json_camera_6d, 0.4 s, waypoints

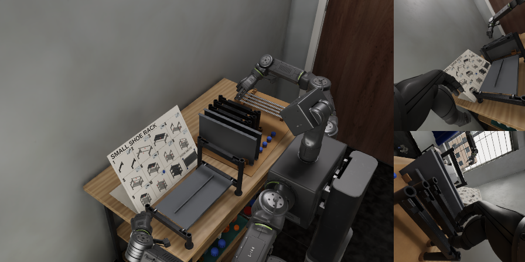R 215 -171 1980, -43 59 68, -57 41 -72, 32, tips 13 17 105, 20 61 106, 5 61 105, -8 34 56, -18 33 50. L -163 323 1379, 6 40 92, 19 90 -40, 41, tips 7 -5 104, 18 -58 106, 3 -59 105, -8 -34 56, -18 -33 50. Base. Camera 1407, 0 -74 -67
{"right": {"position": [0.215, -0.171, 1.980], "rotation": [0.701, 0.696, -0.157, -0.566, 0.409, -0.716], "gripper": 0.032, "thumb": [0.013, 0.017, 0.105], "index": [0.020, 0.061, 0.106], "middle": [0.005, 0.061, 0.105], "ring": [-0.008, 0.034, 0.056], "little": [-0.018, 0.033, 0.050]}, "left": {"position": [-0.163, 0.323, 1.379], "rotation": [0.980, -0.199, 0.020, 0.190, 0.896, -0.402], "gripper": 0.041, "thumb": [0.007, -0.005, 0.104], "index": [0.018, -0.058, 0.106], "middle": [0.003, -0.059, 0.105], "ring": [-0.008, -0.034, 0.056], "little": [-0.018, -0.033, 0.050]}, "base": [0.000, 0.000, 0.000]}

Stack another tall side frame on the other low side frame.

{"right": {"position": [0.214, -0.126, 2.018], "rotation": [0.698, 0.699, -0.155, -0.565, 0.404, -0.720], "gripper": 0.032, "thumb": [0.013, 0.017, 0.105], "index": [0.020, 0.062, 0.106], "middle": [0.005, 0.062, 0.106], "ring": [-0.008, 0.034, 0.056], "little": [-0.018, 0.033, 0.050]}, "left": {"position": [-0.163, 0.324, 1.379], "rotation": [0.980, -0.199, 0.020, 0.190, 0.896, -0.401], "gripper": 0.041, "thumb": [0.007, -0.005, 0.104], "index": [0.019, -0.059, 0.106], "middle": [0.003, -0.060, 0.105], "ring": [-0.008, -0.034, 0.056], "little": [-0.018, -0.033, 0.050]}, "base": [0.000, 0.000, 0.000]}
